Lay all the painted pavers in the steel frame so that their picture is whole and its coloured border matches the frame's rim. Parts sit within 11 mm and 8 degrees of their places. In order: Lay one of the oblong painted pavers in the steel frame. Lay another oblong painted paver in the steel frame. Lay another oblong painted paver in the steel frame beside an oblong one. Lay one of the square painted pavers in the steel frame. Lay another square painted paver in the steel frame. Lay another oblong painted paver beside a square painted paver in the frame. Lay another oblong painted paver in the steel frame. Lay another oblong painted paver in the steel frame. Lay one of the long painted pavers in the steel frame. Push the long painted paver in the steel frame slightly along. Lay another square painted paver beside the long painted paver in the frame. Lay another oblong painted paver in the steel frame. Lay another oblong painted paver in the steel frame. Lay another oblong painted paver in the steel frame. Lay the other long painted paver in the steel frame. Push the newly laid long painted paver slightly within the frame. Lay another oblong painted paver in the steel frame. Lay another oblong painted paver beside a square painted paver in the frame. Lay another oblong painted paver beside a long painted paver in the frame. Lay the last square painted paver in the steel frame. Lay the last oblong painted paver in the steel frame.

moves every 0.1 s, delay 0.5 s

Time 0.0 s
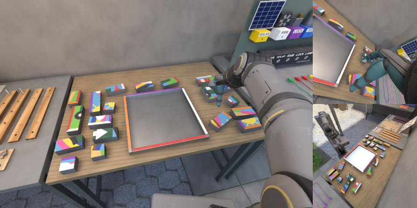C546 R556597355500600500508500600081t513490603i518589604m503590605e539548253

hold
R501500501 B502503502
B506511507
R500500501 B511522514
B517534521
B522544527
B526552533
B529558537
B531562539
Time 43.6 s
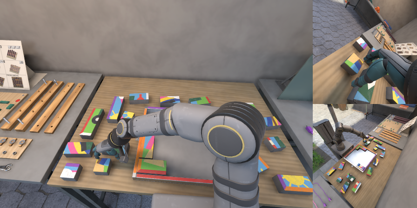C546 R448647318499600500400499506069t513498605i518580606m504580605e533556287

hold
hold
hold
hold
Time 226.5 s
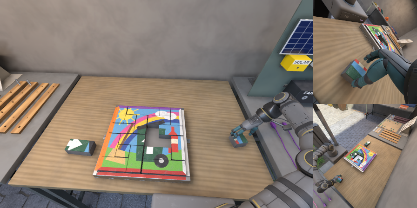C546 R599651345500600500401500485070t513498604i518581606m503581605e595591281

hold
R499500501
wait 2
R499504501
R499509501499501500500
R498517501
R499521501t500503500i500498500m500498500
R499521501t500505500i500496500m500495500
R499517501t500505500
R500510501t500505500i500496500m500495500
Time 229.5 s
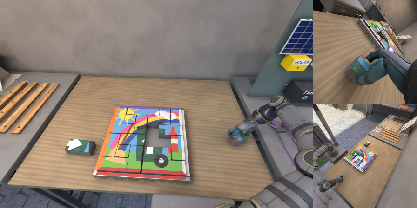C546 R596655347500600499400500494053t513507604i517572605m503572605e595591281

R458498518501544500500
R458499515500543500500
R459499512500542500500
R461500510500540500500
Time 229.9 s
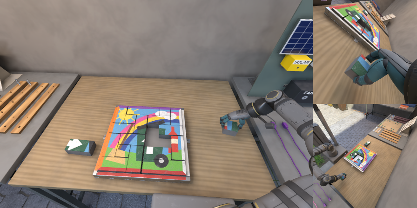C546 R584645354500600499407500536053t513507605i517572605m503572605e593580274

R465499507501537500500
R469500504501533500500
R473499502501528500500
R477498501500524500500
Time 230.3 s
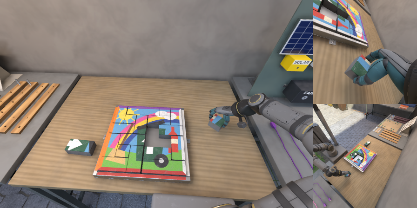C546 R571645361500600500435500576053t512506605i517572605m503572605e584568271

R480498501500521500500
R483497500500518500500
R485498499500516500500
R486497499500514500500
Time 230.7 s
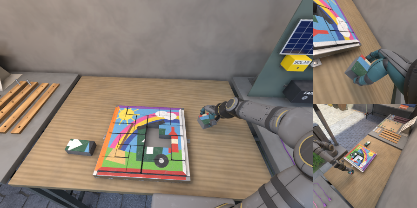C546 R559645364500600500474500596053t512506605i517572605m503572605e567556273

R487499498500513500500
R488499498500512500500
R488499498500512500500
R488498498500512500500
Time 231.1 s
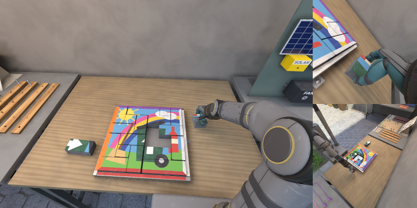C546 R552645364500600500497500600053t512506605i517572605m503572605e552552275

R487498498500513500500
R487498497500514500500
R485499496500515500500
R484499496500517500500
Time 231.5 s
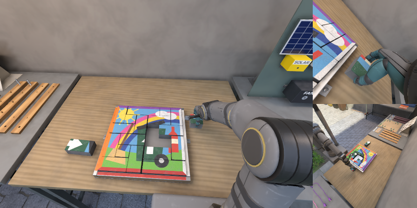C546 R548645363500600500513500599053t512506605i517572605m503572605e543551275

R480499494501520500500
R477499492501524500500
R471499489501529500500
R466499486500533500500
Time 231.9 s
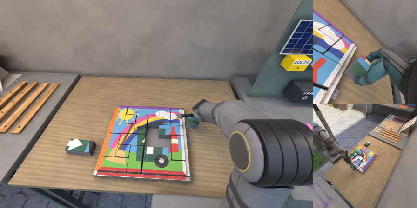C546 R543645363500600500528500596053t512506605i517572605m503572605e538550274

R461498482500538500500
R458499478500541500500
R456499475500543500500e470512513
R455499474500544500500
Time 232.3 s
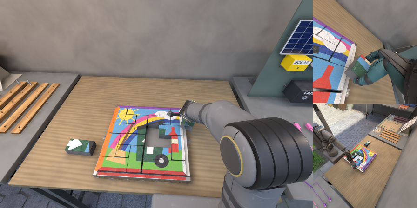C546 R537645361500600500548500588053t512506605i517572605m503572605e534551274

R456499473499543500500
R459499473499541501500
R466499477499534501500
R475500482500525501500
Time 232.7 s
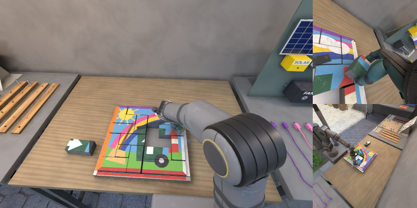C546 R525645356500600501579499561053t512506605i517572605m503572605e528552277

R485503490500515500500
R494505495
R499505499
hold
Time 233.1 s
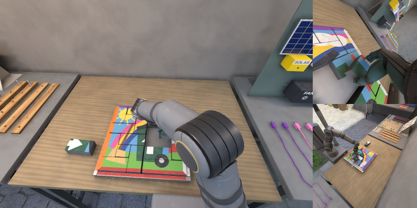C546 R510645347501600501599499516053t512506605i517571605m503572605e518557282

hold
hold
hold
Rt500525497i500485499m501491499
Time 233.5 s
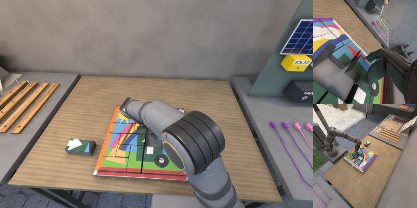C546 R503646342501600501600499493053t512506605i517571605m503572605e514560284

hold
hold
hold
hold
R502498500
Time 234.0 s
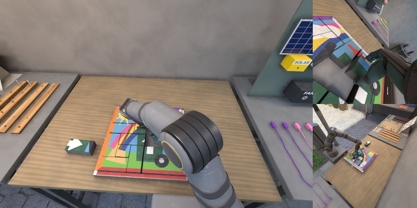C546 R503647342501600500600499493053t512506605i517571605m503572605e514561285

hold
hold
Rt502524496
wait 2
R501501500500502501500
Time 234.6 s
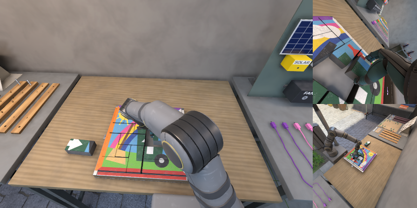C546 R503647342501600500600499493053t511506605i518571605m503572605e514561285

R502503500499503501500
R502508500499503501500t503524497
R502512500
R501516500
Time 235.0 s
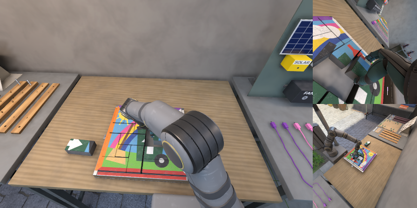C546 R503646342501600500600499493053t511506604i518572605m503572605e514560285

R501518500
R501519500
R501519500
R501515500
